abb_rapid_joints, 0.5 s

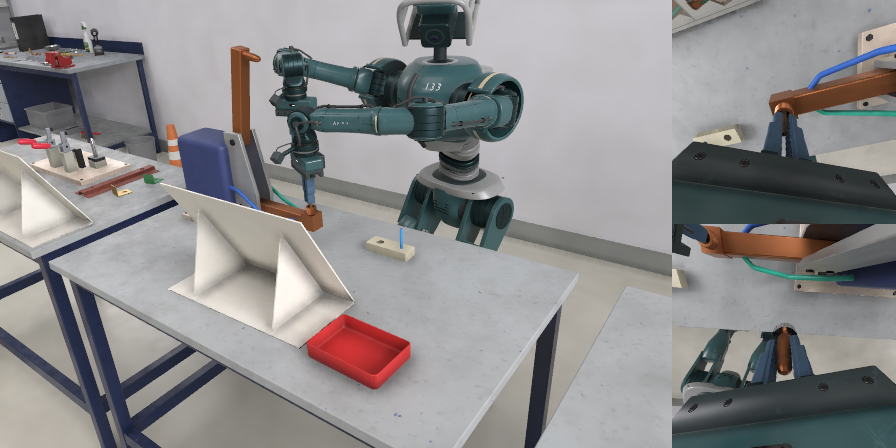R joints 112 43 -93 105 -71 97 -148, 426 -167 236, 0 0 -100, 51 -86 0, 19. L joints 98 9 -96 69 99 -88 46, 525 7 140, 0 -1 -100, -24 -97 1, 7. Torso joints 389. Base. Camera 1266 1132 710, -53 -73 -44, -79 61 -6
T_ROB_R: MoveAbsJ [111.7,42.6,-93.2,105.1,-71.4,96.8,-147.8], vmax, fine, tool0;
T_ROB_R: g_MoveTo 18.9;
T_ROB_L: MoveAbsJ [97.8,9.1,-95.9,69.3,99.2,-88.0,46.0], vmax, fine, tool0;
T_ROB_L: g_MoveTo 6.7;
Set_torso [388.6];
Set_base [0.0,0.0,0.0];

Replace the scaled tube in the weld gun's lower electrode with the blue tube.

T_ROB_R: MoveAbsJ [111.8,42.6,-93.1,105.0,-71.4,96.9,-147.8], vmax, fine, tool0;
T_ROB_R: g_MoveTo 1.0;
T_ROB_L: MoveAbsJ [101.5,9.2,-93.0,68.1,101.0,-92.8,45.5], vmax, fine, tool0;
T_ROB_L: g_MoveTo 0.0;
